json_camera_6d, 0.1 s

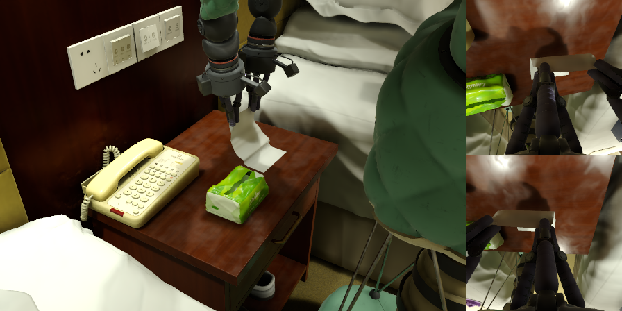R 51 -123 1085, -8 90 43, 10 -42 90, 4. L -1 -85 1028, 12 74 67, 10 -68 73, 4. Camera 1118, 0 -84 -55
{"right": {"position": [0.051, -0.123, 1.085], "rotation": [-0.991, -0.117, 0.056, 0.101, -0.424, 0.900], "gripper": 0.004}, "left": {"position": [-0.001, -0.085, 1.028], "rotation": [-0.987, 0.021, 0.158, 0.102, -0.677, 0.729], "gripper": 0.004}}

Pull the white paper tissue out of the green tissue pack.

{"right": {"position": [0.023, -0.111, 1.118], "rotation": [-0.991, -0.122, 0.055, 0.103, -0.428, 0.898], "gripper": 0.006}, "left": {"position": [-0.029, -0.072, 1.060], "rotation": [-0.988, 0.018, 0.153, 0.100, -0.680, 0.726], "gripper": 0.006}}
